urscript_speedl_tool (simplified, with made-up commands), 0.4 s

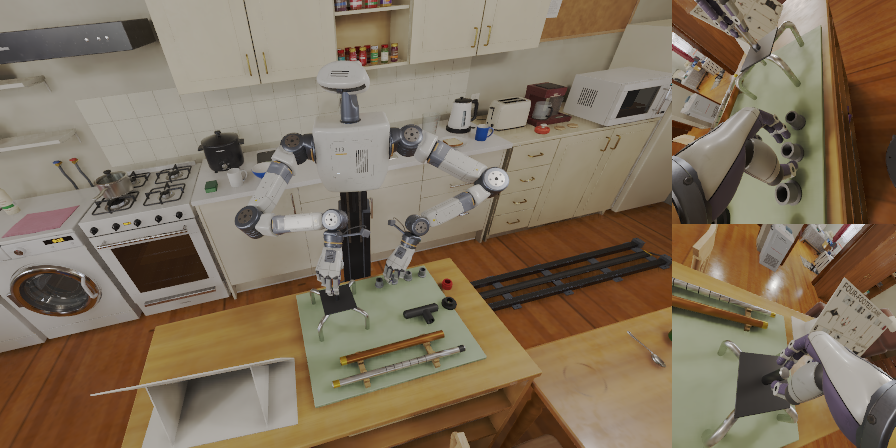R -57 762 683, 0 100 -1, -24 -1 -97, 26, tips 15 28 125, 23 68 126, 5 68 126, -10 40 66, -21 39 59. L 160 881 827, 0 100 0, 72 0 69, 37, tips 15 -21 124, 24 -73 125, 7 -73 125, -10 -40 67, -22 -39 60. Base. Camera 927, -5 59 80, 100 8 0

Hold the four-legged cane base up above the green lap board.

right: speedl(in_tool([0.000, 0.000, 0.000, 0.00, 0.00, 0.00]), a=5)
right: rq_move(255)
right: set_thumb([0.005, 0.046, -0.011])
right: set_index([-0.002, -0.022, -0.002])
right: set_middle([0.000, -0.025, -0.007])
right: set_ring([0.000, 0.000, 0.000])
right: set_little([0.000, 0.000, 0.000])
left: speedl(in_tool([0.000, 0.000, 0.000, 0.00, 0.00, 0.00]), a=5)
left: rq_move(158)
left: set_thumb([0.000, 0.000, 0.000])
left: set_index([0.000, 0.000, 0.000])
left: set_middle([0.000, 0.000, 0.000])
left: set_ring([0.000, 0.000, 0.000])
left: set_little([0.000, 0.000, 0.000])
set_base([0.000, 0.000, 0.000])
